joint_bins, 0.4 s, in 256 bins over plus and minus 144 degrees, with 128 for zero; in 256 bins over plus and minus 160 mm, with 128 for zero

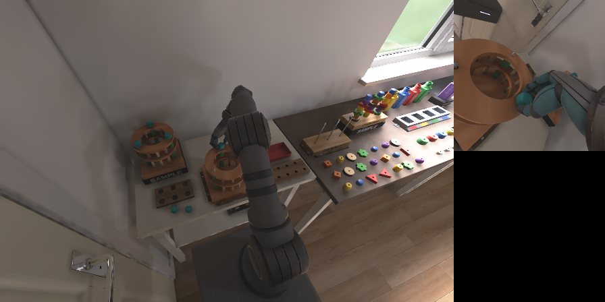R joints 0 46 -23 71 46 90 -134, 508 -21 168, 0 0 -100, -25 97 0, 20, tips 12 22 104, 21 55 106, 5 54 105. Torso joints 575. Base. Camera 13 132 744, 61 -22 -76, -34 -94 0

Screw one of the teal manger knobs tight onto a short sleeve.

120 114 123 151 139 100 150 18 129 132 127 128 127 127 128 127 128 128 128 128 128
